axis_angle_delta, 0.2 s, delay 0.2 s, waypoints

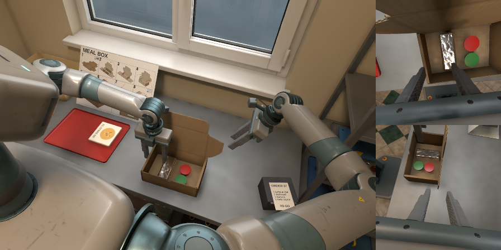R 637 -231 220, -4 48 -87, 100 4 -3, 40. L 523 43 118, 1 -1 -100, 5 -100 1, 65. Base. Camera -12 -248 968, 65 20 -73, 35 -94 5

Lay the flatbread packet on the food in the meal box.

right position: 0.0 0.0 0.0; rotation: -0.42 0.36 -0.83 0.5
left position: 2.0 13.8 0.1; rotation: 0.32 0.62 -0.71 0.4
base: 0.0 0.0 0.0
